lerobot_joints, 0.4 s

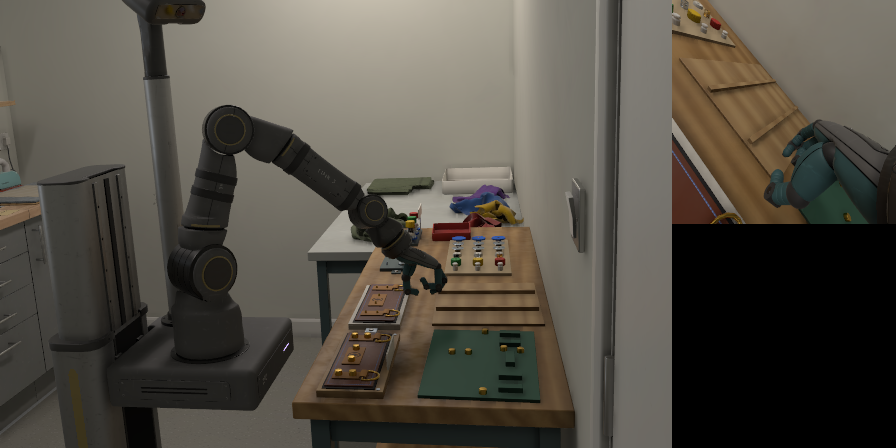R joints -52 9 -28 123 -12 12 27, 456 186 54, 0 6 -100, 98 19 1, 12, tips 14 22 91, 14 56 92, 5 37 63. Torso joints 525. Base. Camera 585 -1309 546, -19 96 -22, 98 19 -6
{"j1.pos": -52.0, "j2.pos": 9.4, "j3.pos": -27.6, "j4.pos": 123.0, "j5.pos": -11.9, "j6.pos": 11.8, "j7.pos": 27.3, "grip.pos": 15, "thumb_x.pos": 13.9, "thumb_y.pos": 21.8, "thumb_z.pos": 90.7, "index_x.pos": 14.4, "index_y.pos": 55.7, "index_z.pos": 91.6, "middle_x.pos": 5.4, "middle_y.pos": 36.6, "middle_z.pos": 62.5, "t1.pos": 525.0, "forward.pos": 0.0, "left.pos": 0.0, "turn_left.pos": 0.0}

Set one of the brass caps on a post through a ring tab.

{"j1.pos": -9.8, "j2.pos": 22.7, "j3.pos": -0.2, "j4.pos": 103.7, "j5.pos": 23.5, "j6.pos": 18.4, "j7.pos": -31.1, "grip.pos": 12, "thumb_x.pos": 14.8, "thumb_y.pos": 23.2, "thumb_z.pos": 90.5, "index_x.pos": 14.4, "index_y.pos": 56.4, "index_z.pos": 91.6, "middle_x.pos": 4.4, "middle_y.pos": 36.6, "middle_z.pos": 62.5, "t1.pos": 524.8, "forward.pos": -0.1, "left.pos": 0.0, "turn_left.pos": 0.0}
